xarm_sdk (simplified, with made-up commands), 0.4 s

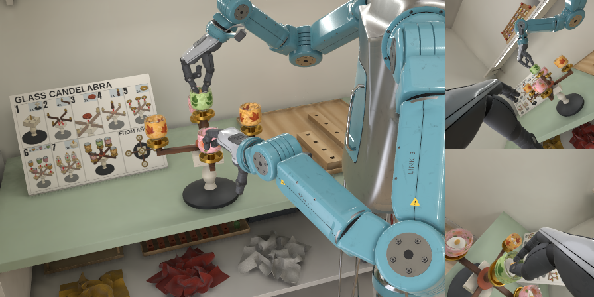R 501 -193 315, 0 -1 -100, 97 26 0, 0, tips 15 36 125, 16 56 126, 6 44 66. L 389 107 254, 38 -42 -83, -55 61 -56, 96, tips 15 12 123, 21 -106 124, 4 -106 125. Base. Camera 195 1049 763, 18 -88 -44, -98 -17 -8
right.set_servo_cartesian([501.3, -192.8, 315.3, 180.0, 0.5, 105.0])
right.set_gripper_position(0)
right.move_thumb(15.1, 35.5, 124.6)
right.move_index(16.0, 55.6, 126.2)
right.move_middle(6.3, 44.2, 66.4)
left.set_servo_cartesian([389.1, 106.9, 254.3, -145.7, 0.0, -137.9])
left.set_gripper_position(850)
left.move_thumb(15.2, 12.0, 123.1)
left.move_index(21.2, -105.7, 124.2)
left.move_middle(4.1, -106.2, 125.3)
base.move(0.0, 0.0, 0.0)

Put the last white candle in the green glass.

right.set_servo_cartesian([488.3, -218.5, 362.7, 180.0, 0.5, 105.0])
right.set_gripper_position(23)
right.move_thumb(15.0, 31.9, 123.5)
right.move_index(15.5, 59.0, 125.1)
right.move_middle(6.3, 42.9, 66.4)
left.set_servo_cartesian([389.3, 107.2, 254.3, -145.7, 0.0, -137.9])
base.move(-0.1, -0.1, 0.0)
